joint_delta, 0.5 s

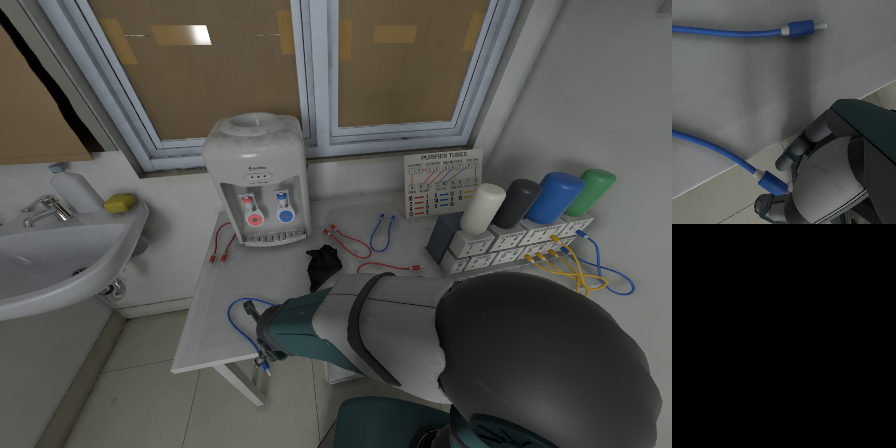R joints -71 10 131 28 116, 176 400 767, -38 56 -74, 60 -47 -65, 16, tips 15 25 124, 15 69 125, 7 43 70. Torso joints 437. Base. Camera 22 190 1397, 73 15 -66, 20 -98 0

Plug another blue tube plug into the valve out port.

R501421461619499499t500500500i500499500m500500503 B500500500
